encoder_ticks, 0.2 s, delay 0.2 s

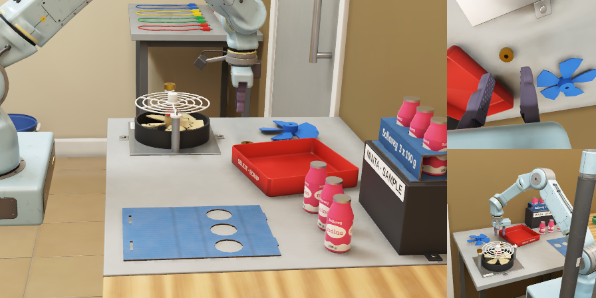R joints -12 44 14 88 -27 57 21, 595 206 102, 0 1 -100, 10 99 1, 35. Torso joints 516. Base. Camera 319 -1387 572, 14 93 -34, 99 -14 4
1907,2543,2202,3055,1738,2702,2284,35,516,0,0,2048

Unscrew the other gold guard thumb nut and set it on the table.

1746,2488,2059,3076,1859,2730,2793,35,516,0,0,2048
